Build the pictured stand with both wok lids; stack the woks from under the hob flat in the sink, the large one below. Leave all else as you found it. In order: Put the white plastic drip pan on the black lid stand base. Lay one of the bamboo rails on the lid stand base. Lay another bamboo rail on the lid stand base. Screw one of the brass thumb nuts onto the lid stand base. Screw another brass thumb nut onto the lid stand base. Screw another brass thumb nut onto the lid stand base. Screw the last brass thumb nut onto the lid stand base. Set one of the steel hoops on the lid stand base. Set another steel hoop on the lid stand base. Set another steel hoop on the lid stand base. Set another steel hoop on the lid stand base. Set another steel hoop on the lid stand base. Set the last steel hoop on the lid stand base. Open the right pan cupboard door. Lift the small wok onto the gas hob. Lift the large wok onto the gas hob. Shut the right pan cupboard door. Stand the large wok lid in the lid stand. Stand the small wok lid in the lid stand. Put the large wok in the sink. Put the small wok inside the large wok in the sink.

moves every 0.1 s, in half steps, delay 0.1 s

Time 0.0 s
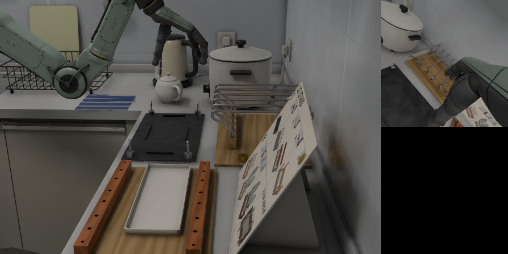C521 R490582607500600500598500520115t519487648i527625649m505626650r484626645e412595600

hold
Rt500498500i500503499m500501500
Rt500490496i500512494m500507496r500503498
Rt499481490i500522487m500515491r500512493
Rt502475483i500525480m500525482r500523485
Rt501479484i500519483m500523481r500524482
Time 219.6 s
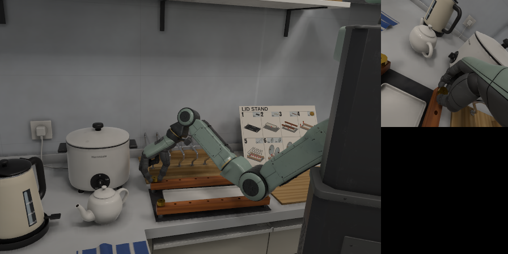C518 R473638521500600500400500496016t521538648i532573650m507574649r487550569e562620479

R500498500500540500500i497488496r500501499
hold
hold
hold
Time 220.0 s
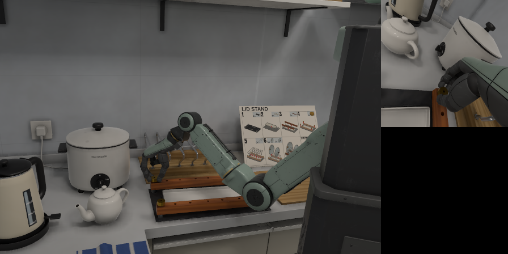C518 R473638521500600500404500527017t521538648i531574650m507574649r487551567e563623473

R500498500500520500500
R500498500500542500500
R500500500502550500500
R500498500502546500500
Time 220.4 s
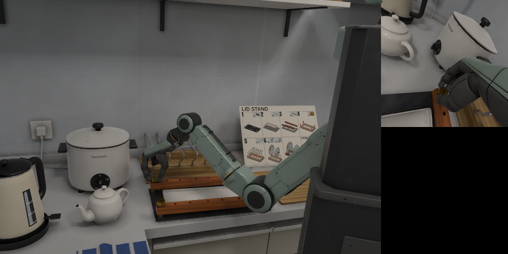C518 R473638521500600500409500541017t521538648i531574650m507574649r487551567e564624471

R500498500500528500500
Rt500523492i497487496
hold
hold
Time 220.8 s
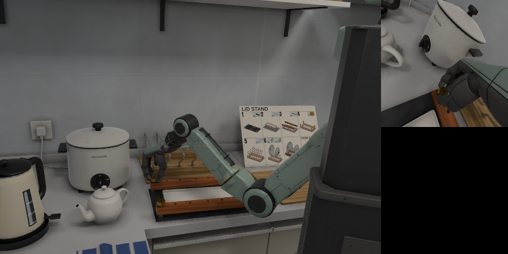C518 R473638521500600500420500560017t521538648i531574650m507574649r487551567e563625468

R500500502500518498500
R500500502500538498500
R502498500500546500500
R502498500502544500500t499522492
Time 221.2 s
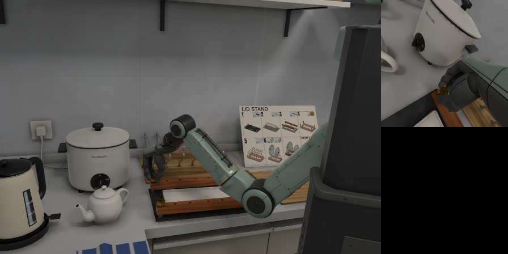C518 R473638521500600500433500574017t520538648i531574650m507574649r487551567e561625466

R502500500502526500500
hold
R502498502
R502498502500500498500
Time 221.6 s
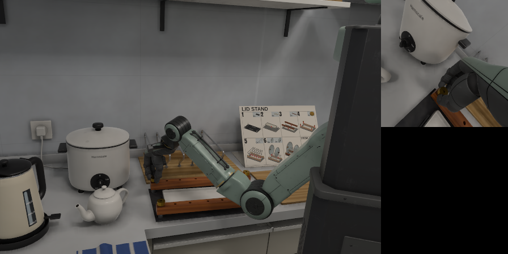C518 R473638521499600501446499584017t520538648i531574650m507574649r487551567e560624464

hold
Rt499516495i498490497m501493497
Rt500506499i499497499m500497499
Rt500499500i500501500m499500500
Rm500501500
Ri500501500m500501500
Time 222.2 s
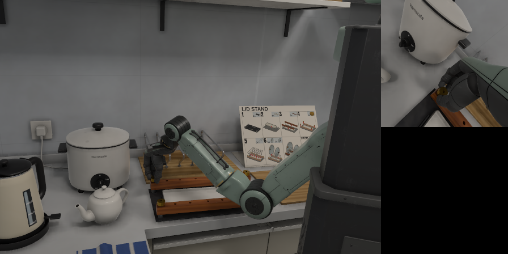C518 R473638521500600501446499584020t520536648i531575650m507575650r487551567e559624464

Rt500500499m500501500
Rt500498500i499502500m500503500
Rt500493500i499508499m500507500r500499504
Rt500492501i499509499m501507500r500497507
Rt500495500i500506499r500497508
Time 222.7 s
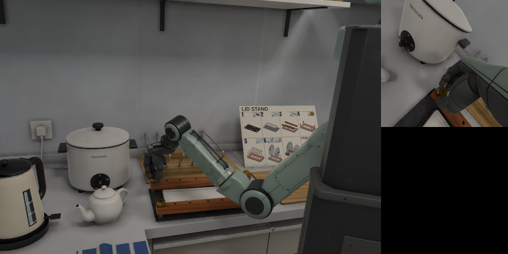C518 R473638521500600501446500584030t520532648i530581650m507580650r487551569e559624464

Rt500498500i500501500r500499507
Rr500500505
Rr500500504
hold
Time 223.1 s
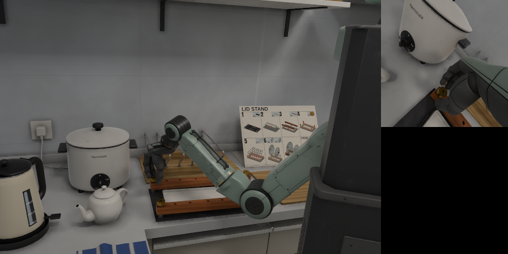C518 R473638521500600501446500584037t520528648i530584650m508583650r487548578e559624464

R500500500498494500500
R500500500498466500500
R502500500500438500500
R502500500500424500500
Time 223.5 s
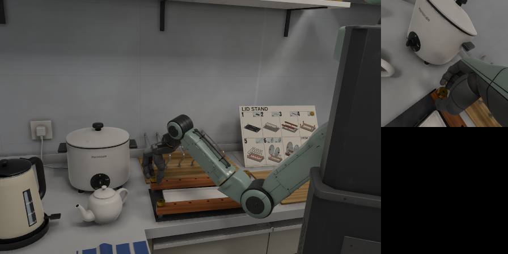C518 R473638521501600500432500573037t520528648i530584650m508583650r487548580e560624465

R502500502500420500500
R500500502498420500500
R500500500498420502500
R502500500498420502500
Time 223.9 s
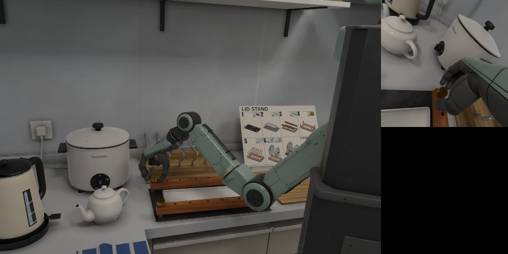C518 R473638521501600501402501522037t520528648i530584650m508583650r487548580e563623473

R502500502498418500500
R500500502498418500500
R500498502498424500500
R500498500498452500500
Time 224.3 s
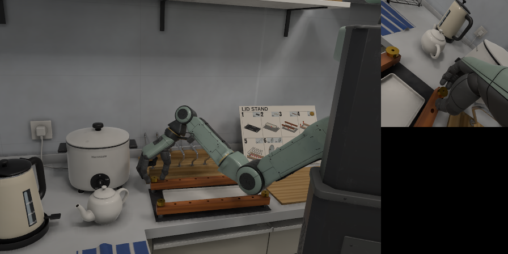C518 R473638522500600501408501462037t520528648i530584650m508583650r487548580e559615483

hold
R502500498500498500500
hold
R500500500i500499500m500499500
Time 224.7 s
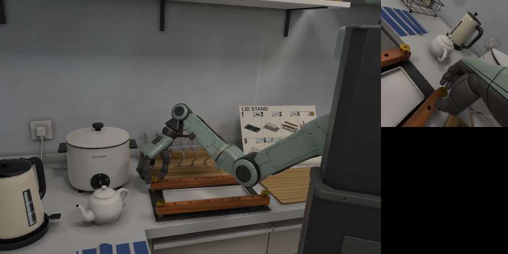C518 R473638521500600501414500449037t520528648i530584650m508583650r487548580e556610487

Rt500504500i500496500m500495500
Rt500507500i500492500m500492500
Rt500510500i500490500m500490500
Rt500509500i500496500m500495500
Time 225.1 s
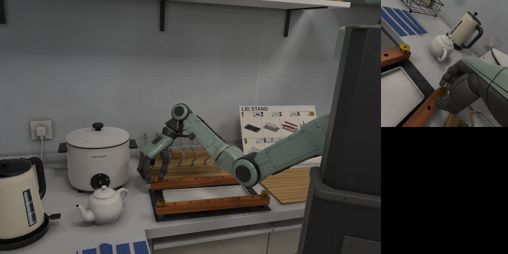C518 R473638522500600500414500449026t520533648i530578650m508577650r487548580e556610487

Rt500502501i500501500m501500500
Rt500504499i500497499m500497498
Rt502517494i499489497m499490496r500500497
Rt503527490i498484495m499485494r500500496
hold
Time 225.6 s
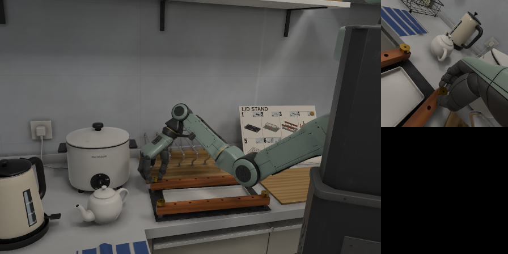C518 R473638522500600500414500449020t520537648i531575650m508575650r487548579e556610487

Rt503527490i498485495m500485494r500500496
Rt503527490
Rr500500497
Rr500501497
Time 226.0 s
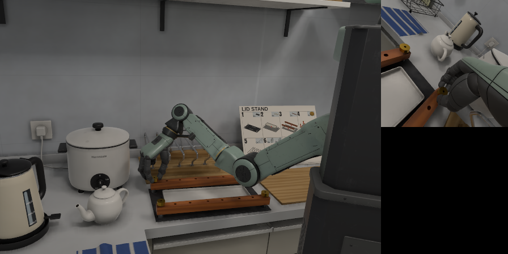C518 R473638522500600500414500449017t520538648i532574649m508574649r487548574e556610487

R500500500500504500500t503526490i497487496m499486494r500501497
R500500498500530500500
R502500498500558500500t503525491i497488496m499487494r500501497
R502498498500568500500t502524492m499488495
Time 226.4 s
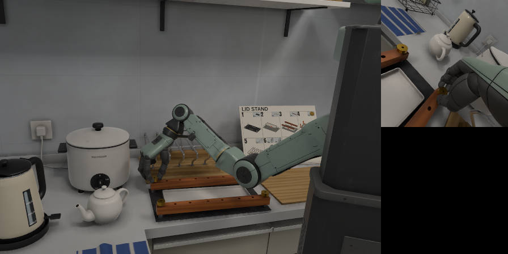C518 R473638522500600500409500458017t520538648i532573650m508574649r487549571e558612486

R500500498500570500500t502523492i497489496r500501498
R500500498500570500500t502522492r500502499
R502498498502566500500t503522493
R502498500502540500500
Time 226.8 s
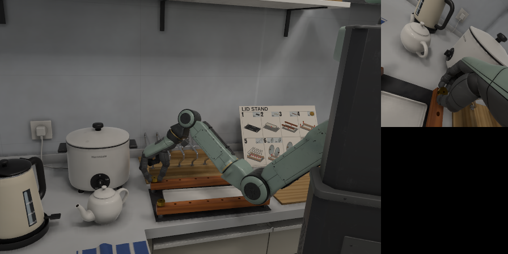C518 R473638521500600499400500508017t519538648i531574650m508574650r487551568e563621476

R500498500502514500500
hold
hold
R502500500500522500500
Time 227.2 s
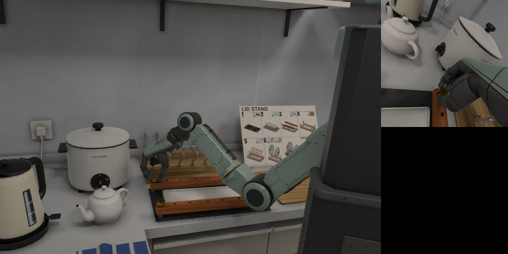C518 R473638521500600501403500526018t519537648i531574650m508574650r487552568e563623473

R502500500500544500500
R502500500500550500500
R502500500500546500500
R502498500500530500500t506523493
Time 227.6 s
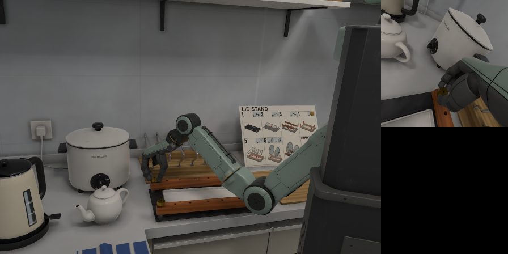C518 R473638521500600500413500549018t518537648i531574650m508574650r487552568e563625469

hold
R502500502
hold
R502500502500504498500t508523493
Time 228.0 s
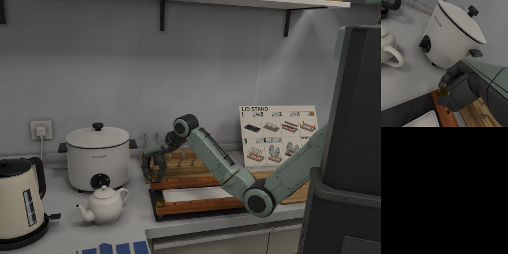C518 R473638521499600500420500560018t517537648i531573649m508575650r487552568e563625468

R502500502500520498500
R502500500500538500500t508522493i498489497
R502500500500546500500
R502500500500544500500
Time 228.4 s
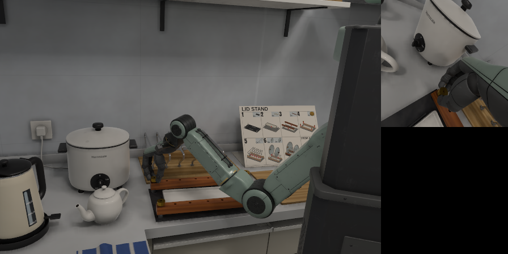C518 R473638521500600500432500574018t517537648i531573650m508575650r487552568e562625466

R502500500500528498500t509522493
hold
Rt506520494i498491497
R504500500500502500500
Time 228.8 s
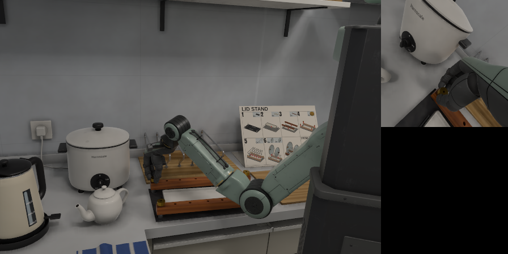C518 R473638521500600500445500584017t521538648i531572650m508575650r487552568e559624464

Rt504519494i498492497m499487495
hold
Rt503514496i498494498m499490496
Rt501505499i499498500m500496499
Rt500499500i501500500m501500500
Ri500501500m500501500
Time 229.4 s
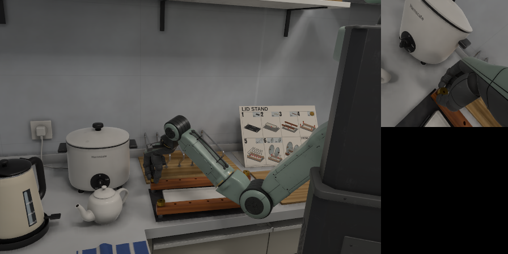C518 R473638521500600500446500584018t521538648i531573650m508576651r487552568e559624464

Rt500499500
Rt500499500i499501500
Rt500497500i500502500m500502500
Rt499493500i500508499m500506499r500499503
Rt499492500i500511499m500509499r500499506
Rt499494500i499508500m500506499r500499506
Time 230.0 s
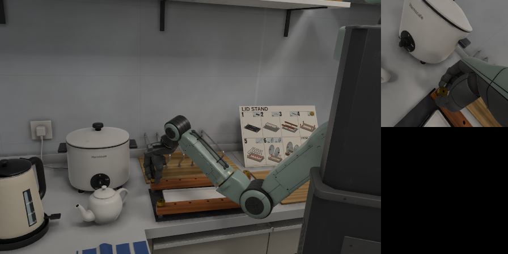C518 R473638521500600500446500584026t521533649i531578650m508580651r487552568e559624464

Rt499497500m500502500r500499506
Ri500500501m500499500r500498505
Ri500499500r500498505
hold
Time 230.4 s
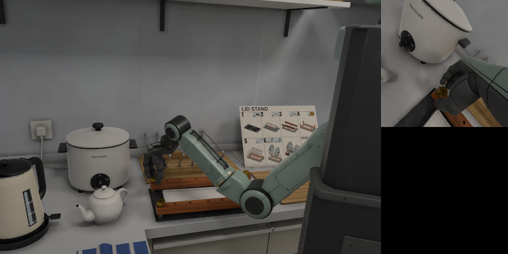C518 R473638521500600500446500584039t520528649i531586650m508585650r487550576e559624464

R500496500
R500486500
R500474500
R500468500
